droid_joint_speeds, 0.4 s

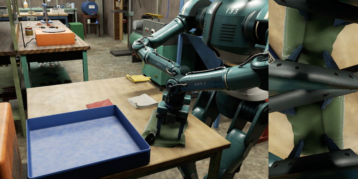R joints 62 11 -98 103 54 -84 46, 334 31 17, 11 1 -99, 76 -64 8, 70. L joints 76 34 -107 103 73 -63 -58, 400 101 17, 1 -11 -99, -74 66 -8, 70. Torso joints 434. Base. Camera 891 757 518, -43 -83 -37, -89 45 2

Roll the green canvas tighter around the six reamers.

[-0.01, -0.01, 0.00, 0.03, -0.01, 0.00, 0.03, 0.35, 0.00, 0.02, -0.01, 0.05, -0.02, -0.01, 0.02, 0.35, 0.000, 0.000, 0.000, 0.000]
